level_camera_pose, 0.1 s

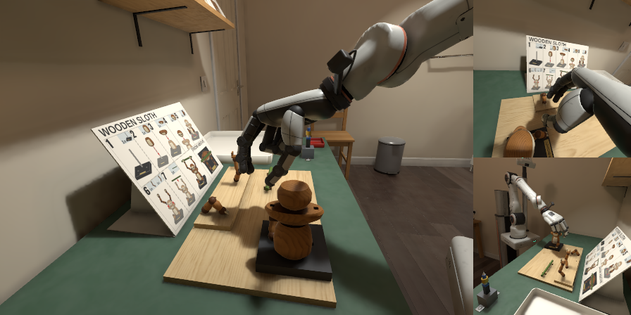R 35 198 436, -38 91 -17, -68 -15 72, 44, tips 21 34 176, 34 99 178, 9 99 178, -14 57 93, -30 55 85. Camera 360, -2 35 94, 100 6 0
R509549359462591483432485572044t500500500i500500500m500500500r500500500l500500500

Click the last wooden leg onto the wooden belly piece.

R507548361461591485438486577044t500501501i500500499
